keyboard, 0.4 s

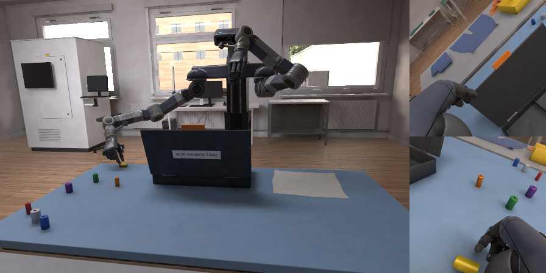R -469 430 1431, 37 93 -1, -3 0 -100, 22, tips 15 21 124, 15 73 125, 6 43 74, -10 40 66, -21 39 59. L 132 26 1239, 0 100 0, 36 0 93, 96, tips 15 12 123, 21 -106 124, 4 -106 125, -13 -107 122, -28 -104 102. Base. Camera 470, -1 21 98, 100 3 0

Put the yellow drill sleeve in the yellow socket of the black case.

R> f21 s1 k1 x10 thumb 0 8 0 index 0 -8 0
